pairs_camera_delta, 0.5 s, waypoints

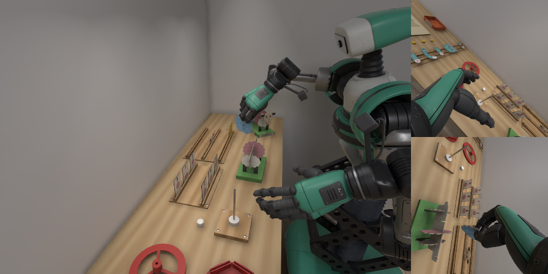R 165 -67 871, -22 58 79, -78 38 -49, 0, tips 15 42 123, 21 56 122, 4 55 121, -10 40 66, -21 39 60. L 163 100 505, -36 5 93, 83 -44 35, 96, tips 15 12 123, 21 -106 124, 4 -106 125, -13 -107 122, -28 -104 102. Base. Camera 561, -4 -89 -45

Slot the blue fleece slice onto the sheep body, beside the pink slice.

R: position x=+37 y=+15 z=-24 rotation rx=-0.2 ry=-19.4 rz=-10.8 grip=+1 thumb thumb_x=+2 thumb_y=+8 thumb_z=-3 index index_x=+0 index_y=-4 index_z=-1 middle middle_x=+0 middle_y=-2 middle_z=-1 ring ring_x=+0 ring_y=+1 ring_z=+0 little little_x=+0 little_y=+0 little_z=+0 | L: position x=+0 y=+0 z=+0 rotation rx=+0.0 ry=+0.4 rz=+0.2 | base forward=+0 left=+0 turn_left=+0.0
